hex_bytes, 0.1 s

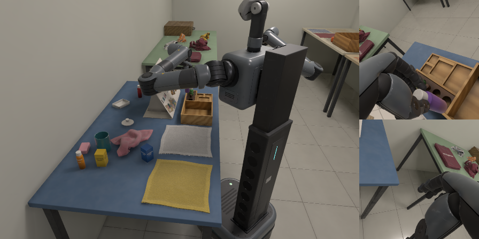R 511 524 1666, 0 100 0, -63 0 78, 96, tips 17 -13 122, 29 106 123, 6 107 125, -18 107 121. L 44 563 1416, 1 100 -4, -52 -3 -85, 14, tips 17 -30 123, 25 -61 124, 6 -61 125, -14 -43 56. Base. Camera 789, 0 52 85, 100 1 0

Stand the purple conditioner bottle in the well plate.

8008008008008008000008008008008008008008008008008008008007F674388781D7F4751FFC800800800800800800800800800800800800800800800
